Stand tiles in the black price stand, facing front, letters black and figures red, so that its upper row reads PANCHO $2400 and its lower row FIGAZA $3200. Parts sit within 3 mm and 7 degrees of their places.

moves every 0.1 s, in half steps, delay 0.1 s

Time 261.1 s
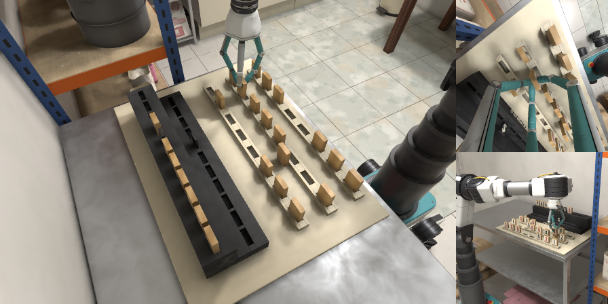C555 R503638406494600497583504444006t500496698i515510699m495503697e545549487

R417404444500498500500
R407412437
R400420433
R397424429500498500500e449462408
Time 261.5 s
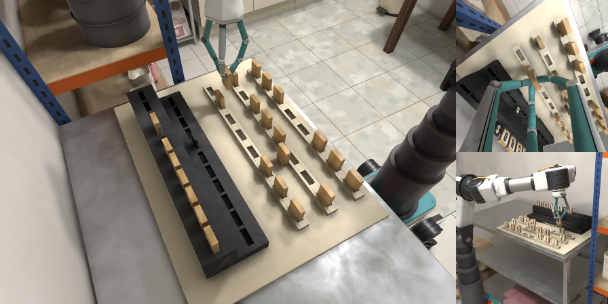C555 R491624399494600497583503444006t500496698i515509699m495503697e538542479

R395426429e453462403
R395426429499498502500e455466398
R395428429499498502500e459470392
R393432428e462476387
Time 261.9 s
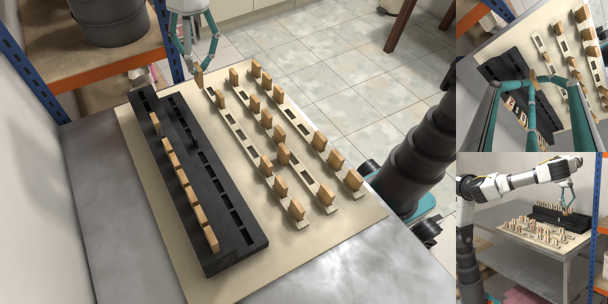C555 R475613389495600497583503445006t500496698i515509699m495503697e530536464

R395444429497498501500
R402476433
R414514441499498502500
R436558457
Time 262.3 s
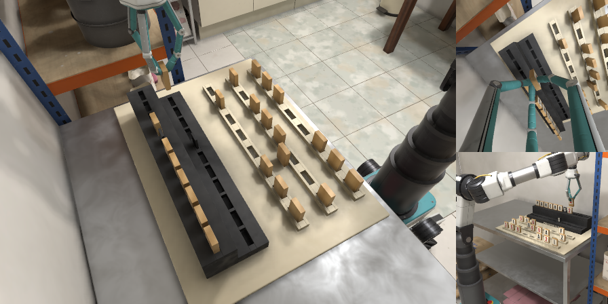C555 R458604378495600496584502446006t500496698i515509699m495503697e524533445

R457586472i483486492
R478592485
R490578493
R499552497
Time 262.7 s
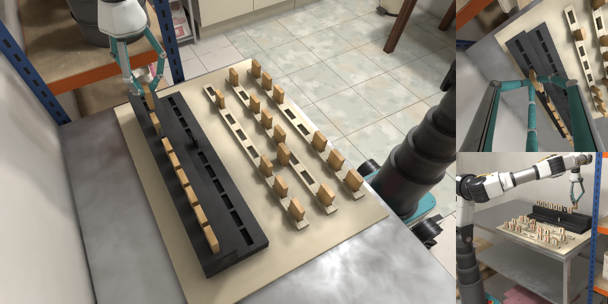C555 R449615373495600496584502446006t500496698i515509699m495502697e520539435

hold
hold
hold
hold
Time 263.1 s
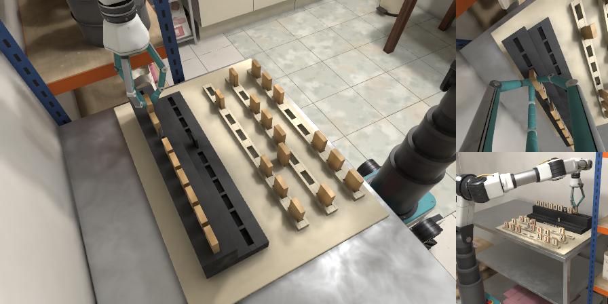C555 R448622372494600496584503446006t500496698i515509699m495502697e520542435

hold
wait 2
R504496499t500509497m510495495
hold
hold
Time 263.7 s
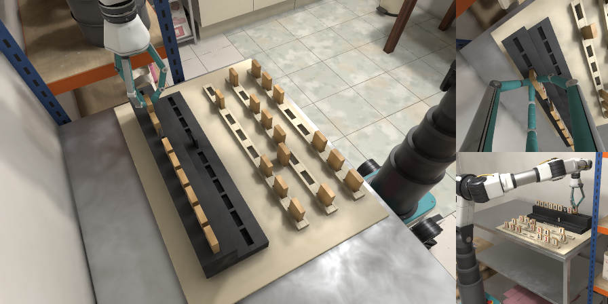C555 R448622372494600496584503446006t500495698i515509699m495502697e520542435

R504498499
R505502497498498499500
R505506497
R503510497
R503512499
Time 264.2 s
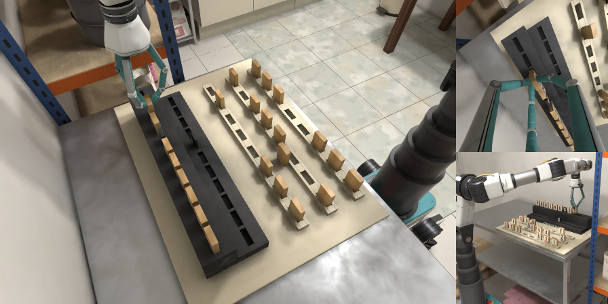C555 R449622372495600496585502447006t500495699i515508699m495502697e520543435

R503514499
R504514499
R504514499
R504512499
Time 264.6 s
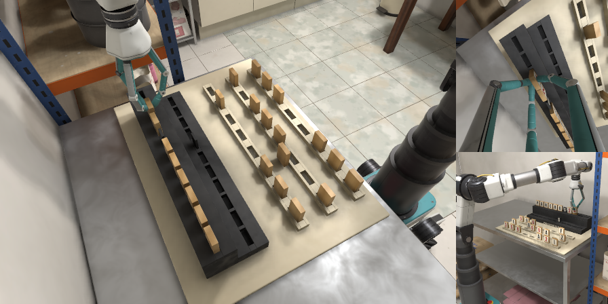C555 R449625372495600495585502447006t500495699i515508699m495502697e520544435

R504508499
hold
hold
R503500499t500508498i486490494m508496497
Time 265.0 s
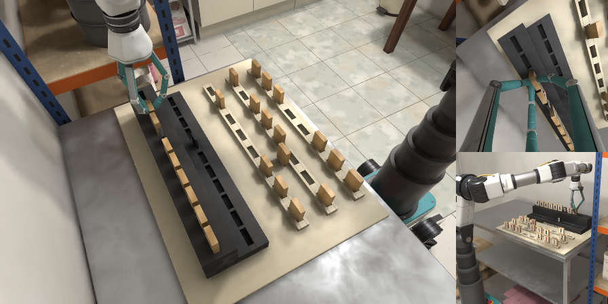C555 R449627372495600495585502447006t500495699i515508699m495502697e519545435

R501500498t500503499i495496498m503499499
Rt500500499i500501500m500501500
Rt500499500i501501500m499501500
R503496499t500498500i501501500m499501500
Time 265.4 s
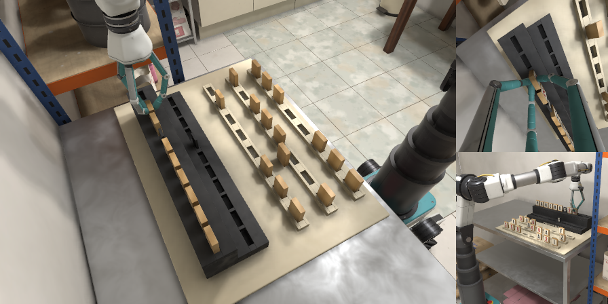C555 R448627372495600495585502447008t500494699i516508699m494502697e519545435

R504490499t500498500i501501500m498501500
R505470497t500494500i504502500m496503500
R511446493t500485500i508505500m489507501
R531432481m490507502
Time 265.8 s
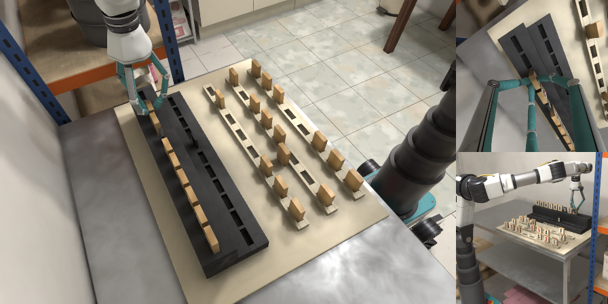C555 R448626372495600495585502447014t500490699i519510699m491504697e519545435

R558434464i502502500m492505502
R587456444500502500500i498499500e508462507
R606480429t500499501i497498500e506472502
R620504419502502501500i496498500m499501500e504480495
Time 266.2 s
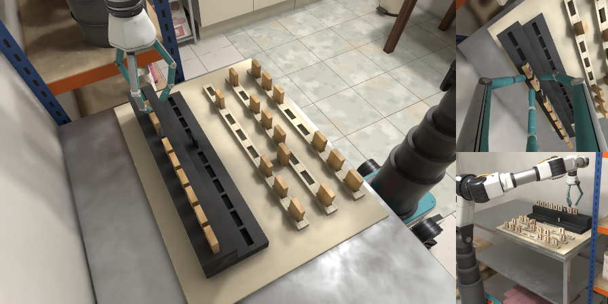C555 R455617368494600495585502447036t500477699i524514699m481511699e521539436

R626518414e502488488
R628526415
R628530415
R627530417500502500500
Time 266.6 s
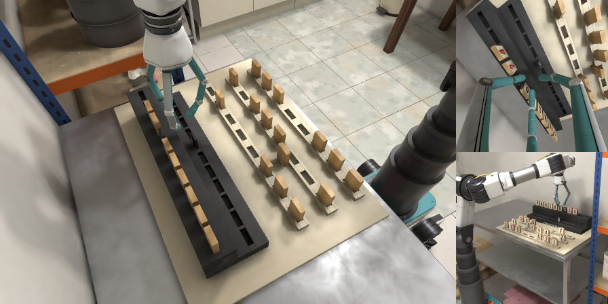C555 R472619355494600496584503446034t500476700i520512699m480512699e521536435

R628530415
R628530415
R628530415
R628530415501502498500e499496430
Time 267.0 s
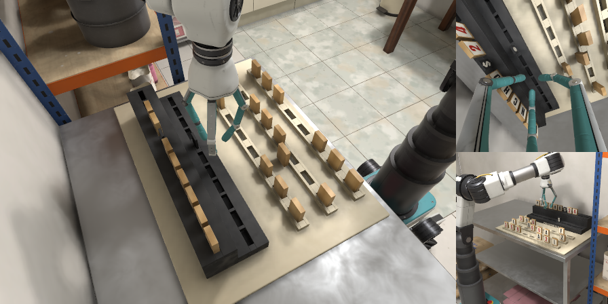C555 R491624342493600496584504446034t500476700i520512699m480512699e521535429

R628530415e501496425
R628532415e503498417
R627534417e506500416
R619540422
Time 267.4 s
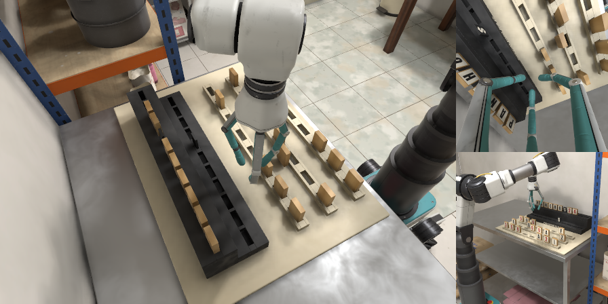C555 R510629329493600497583504445034t500476700i520512699m480512699e521534417

R606544431500502500500
R580546448
R550546468
R526534483
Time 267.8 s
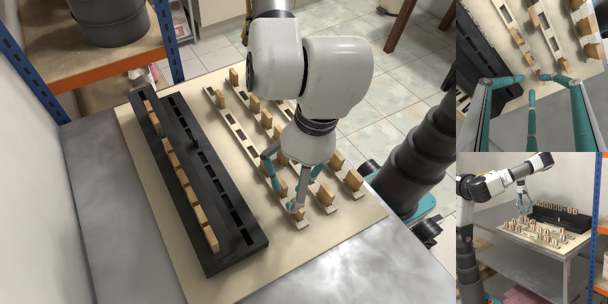C555 R526635317493600497583504444034t500476700i520512699m480512699e522534403

hold
R505506497
hold
hold
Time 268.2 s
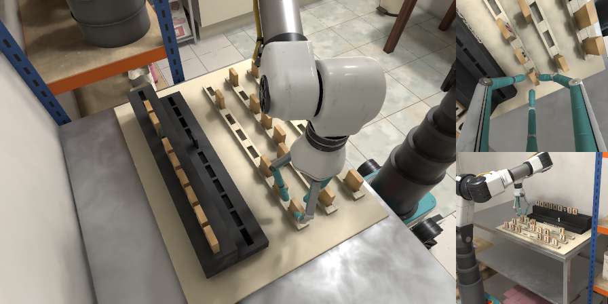C555 R529640315494600497583503444034t500476700i520512699m480512699e522537400

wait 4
R502500501
hold
hold
R501510498t500506500i496498500m504498500
R501522498
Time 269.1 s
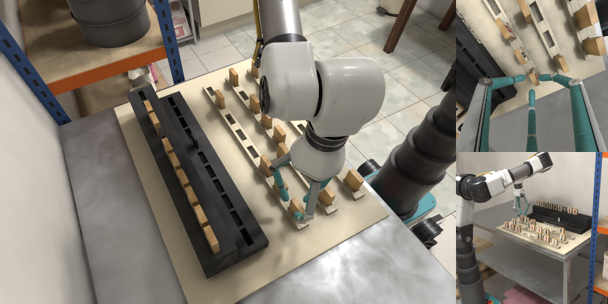C555 R529640315494600497583503444034t500476700i520512699m480512699e522537401

R501526498t500506499i496498500m504498500
R503522499t500506499i496498500m504498500
R503512499t500505500i496498500m504498500
Rt500504500i496497500m504498500
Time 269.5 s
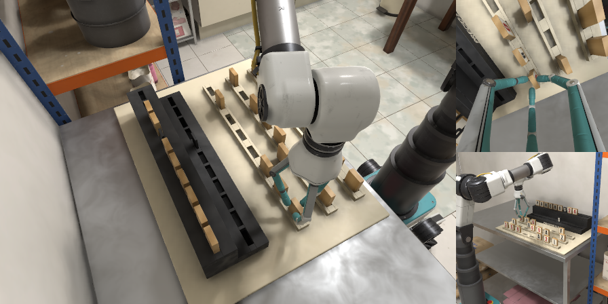C555 R529644315494600497583503444021t500484699i515509699m485509699e522539400

R501502498t500500501i500499500m504498500
Rt500499500m504498500
R499500497m504498500
Ri499500500m500499500
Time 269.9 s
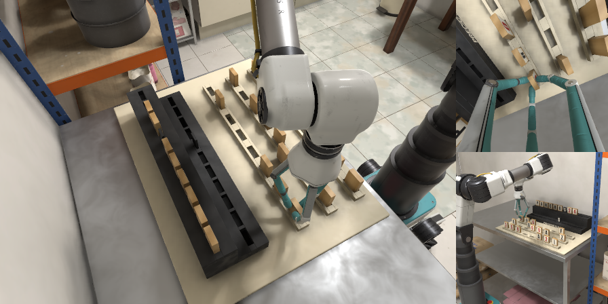C555 R528644315494600497583503444016t500486700i515508700m489506699e521539400

Rt500506498i492496497m505497497
Rt500511497i486492495m512494495
R503494499t500514495i482489493m517491493
R503488499
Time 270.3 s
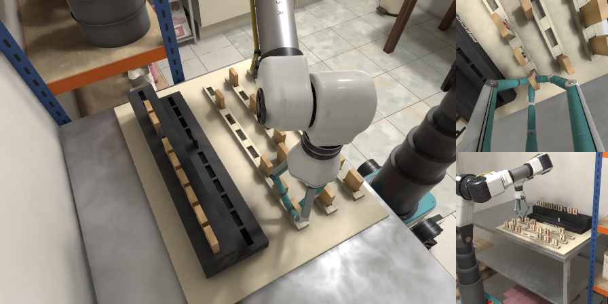C555 R528645315494600497583503444010t500490698i514508699m492503698e521540400

R500464500i482489493m512496495
R497438501
R486406510
R474386523
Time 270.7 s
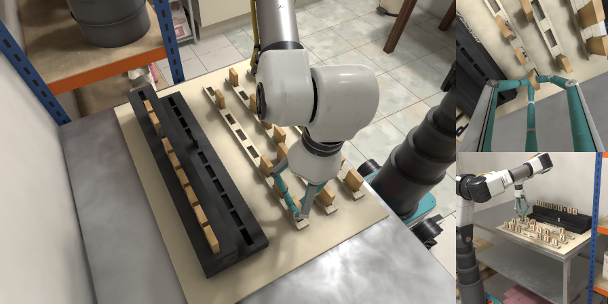C555 R528641315494600497583503444006t500493697i514508699m495500697e522538400

R446390546
R423404564
R401426580500498500500
R391438587e497490596
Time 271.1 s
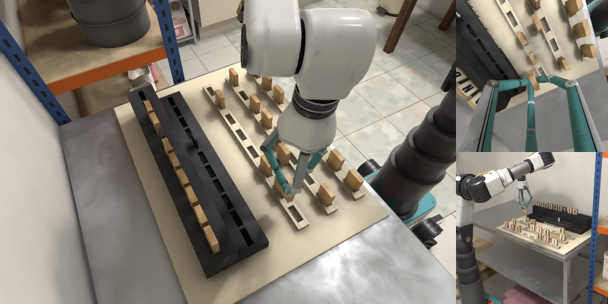C555 R521625320493600496583503444006t500493697i513509699m495500697e522531409

R385444591e499494594
R385446591e502494585
R385448591t500508497i483487492m512498495
R385448591500500500500
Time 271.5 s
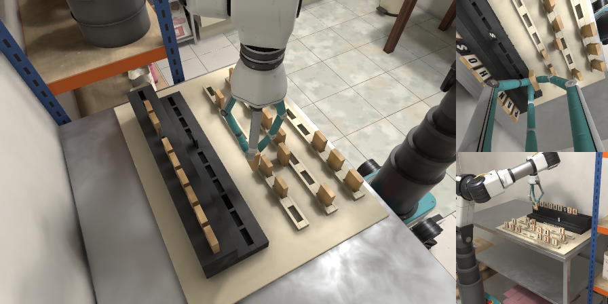C555 R504616334494600496583503445006t500493697i513509699m495500697e522529424

R382450593
R382448593500498500500
R384448593
R385448591
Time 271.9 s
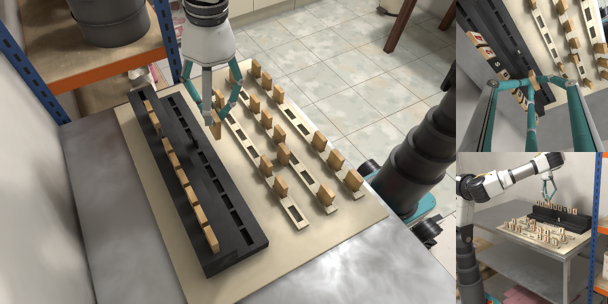C555 R486609348495600496584502445006t500493697i514508699m495500696e523530435

R385448591
R385448591499498502500
R387448592
R390450589
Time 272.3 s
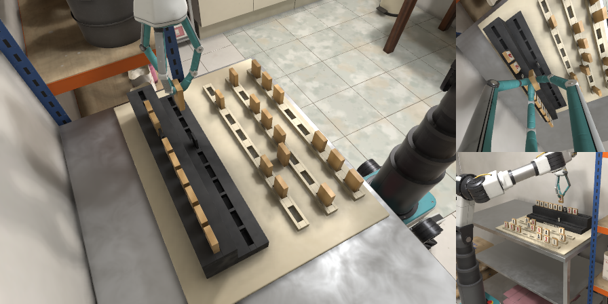C555 R468601363495600495584502446006t500493697i514508699m495500696e523531439

R399464581
R411484570
R429530557e490526484
R446574544e491538495
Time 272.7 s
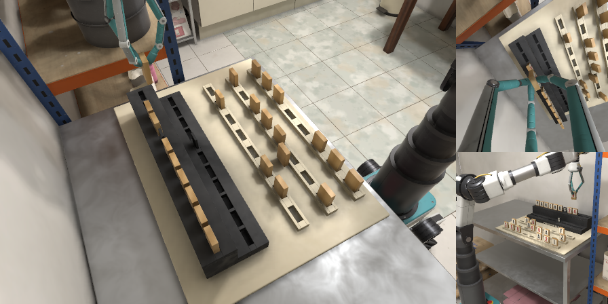C555 R452595376495600495584501446006t500493697i514508699m495500696e523532438

R466612529i482487492m511499496
R479626519
R493618510
R499596504
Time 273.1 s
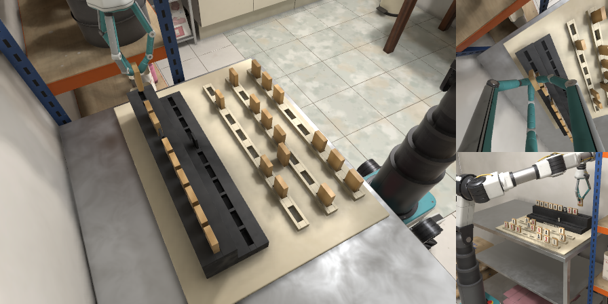C555 R444609382495600495584502446006t500493697i514508699m495500696e521538438

R504560501
hold
hold
R504500499
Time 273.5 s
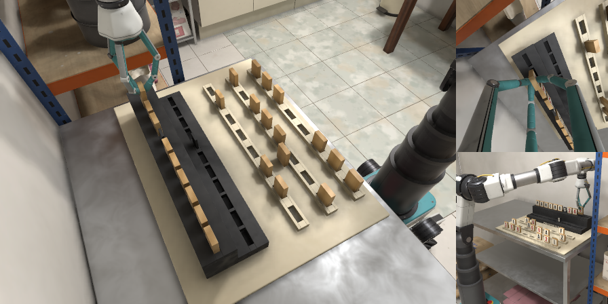C555 R444622382494600495584502446006t500493697i514508699m495500696e520543439

hold
hold
R504500499
R504502499501498498500
R504508499
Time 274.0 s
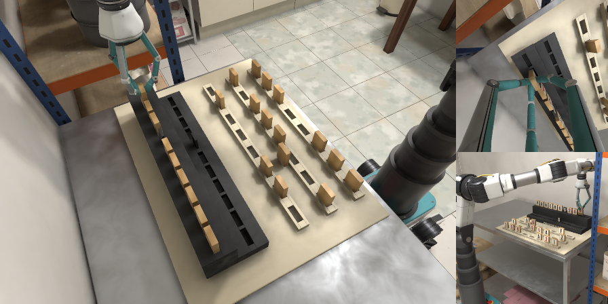C555 R444622382494600495584502446006t500493697i514508699m495500696e520543439

R504510499
R504512499501498498500
R504512499
R504512499
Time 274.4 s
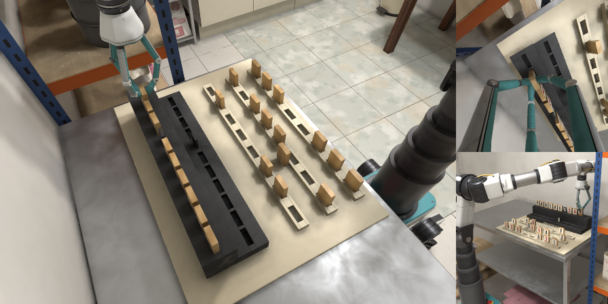C555 R444624383496600495585501447006t500493697i514508699m495500696e520544439

R504512499
R504512499
R504508499
R503504499
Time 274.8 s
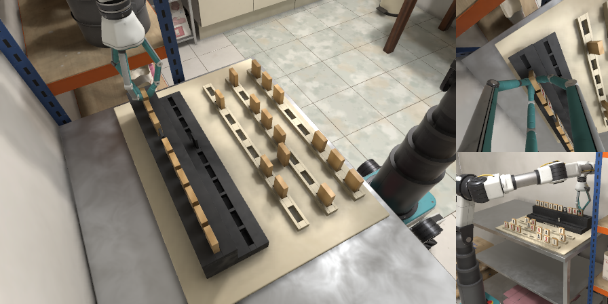C555 R444626383496600496585501448006t500493697i514508699m495500696e520545439

hold
hold
Rt500507498m512500497
hold
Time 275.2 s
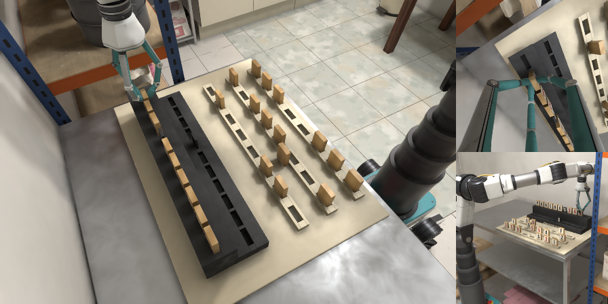C555 R444627382496600496585501448006t500493697i514508699m495500696e520546438

Rt500506498i485490494m509500497
Rt500502499i494496498m504500499
R503498499t500500499i501500500m500500499
Rt500499500i501500500m499501500
Rt500498500i501501500m498501500
